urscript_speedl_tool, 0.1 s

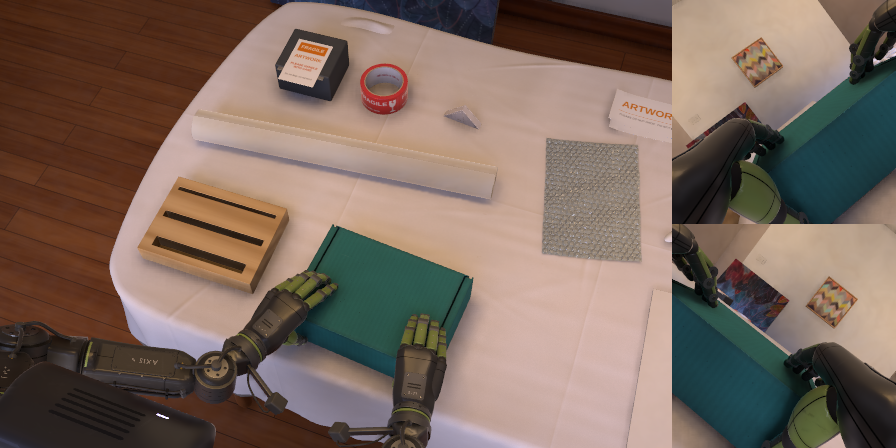R 41 1299 556, 12 76 63, 15 -65 75, 96, tips 16 -11 123, 21 103 125, 4 104 125, -12 100 121, -27 94 108. L -122 1299 635, 43 76 48, -50 65 -58, 96, tips 18 9 124, 21 -103 125, 4 -104 125, -13 -102 122, -28 -99 105. Base. Camera 1353, -6 85 53, 100 7 0

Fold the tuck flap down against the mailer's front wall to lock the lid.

speedl(in_tool([-0.002, -0.001, 0.012, -0.14, 0.01, -0.01]), a=5) # right
rq_move(31) # right
set_thumb([-0.010, 0.008, 0.002]) # right
set_index([0.000, 0.000, 0.000]) # right
set_middle([0.000, 0.000, 0.000]) # right
set_ring([0.000, 0.000, 0.000]) # right
set_little([0.000, 0.000, 0.000]) # right
speedl(in_tool([0.001, 0.001, 0.009, 0.17, 0.00, 0.03]), a=5) # left
rq_move(36) # left
set_thumb([0.000, 0.000, 0.000]) # left
set_index([0.000, 0.000, 0.000]) # left
set_middle([0.000, 0.000, 0.000]) # left
set_ring([0.000, 0.000, 0.000]) # left
set_little([0.000, 0.000, 0.000]) # left
set_base([0.000, 0.000, 0.00])
